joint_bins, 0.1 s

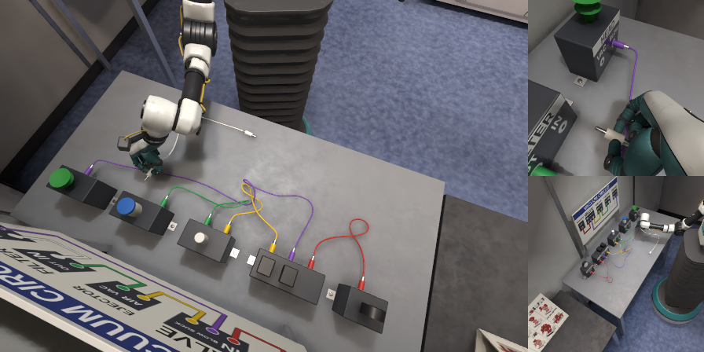R joints 19 9 79 -20 -85 121, 521 -389 45, 51 7 -85, -34 -90 -28, 2, tips 18 34 106, 19 57 108, 6 45 63, -10 43 56, -22 42 51. Torso joints 449. Base. Camera 789 -69 718, -35 1 -94, 3 100 0

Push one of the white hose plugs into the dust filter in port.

133 128 119 130 134 130 0 128 128 128 128 128 128 128 128 128 128 128 128 128 128 128 128 128 128 128
